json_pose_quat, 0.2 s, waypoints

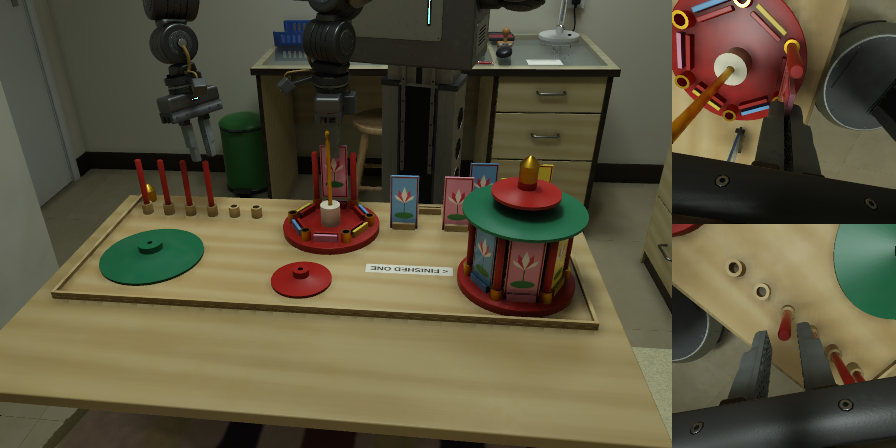R 580 -243 144, 7 19 -98, 94 -35 0, 24. L 486 -3 145, 0 0 -100, -96 -28 0, 3. Base. Camera 1472 455 595, -79 -37 -49, -40 91 -4
{"right": {"position": [0.580, -0.243, 0.144], "rotation": [0.059, -0.816, -0.569, -0.082], "gripper": 0.024}, "left": {"position": [0.486, -0.003, 0.145], "rotation": [0.001, -0.799, 0.601, 0.000], "gripper": 0.003}, "base": [0.000, 0.000, 0.000]}

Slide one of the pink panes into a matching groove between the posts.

{"right": {"position": [0.579, -0.242, 0.139], "rotation": [0.058, -0.816, -0.569, -0.082]}, "left": {"position": [0.486, -0.004, 0.142], "gripper": 0.000}}
